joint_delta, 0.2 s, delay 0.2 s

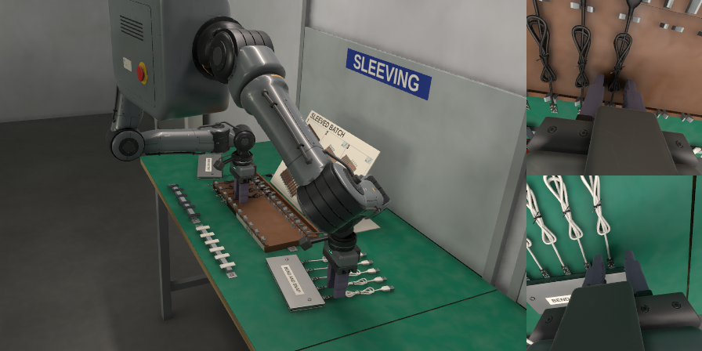R joints -6 60 -30 110 -65 -40 125, 260 -356 39, 0 0 -100, -30 -95 0, 30. L joints -18 3 -8 109 -12 -91 12, 318 188 36, 0 1 -100, -16 -99 -1, 30. Torso joints 559. Base. Camera -497 -1113 809, 52 75 -41, 83 -55 4

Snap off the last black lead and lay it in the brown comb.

L498496505515499486495500 B500500500
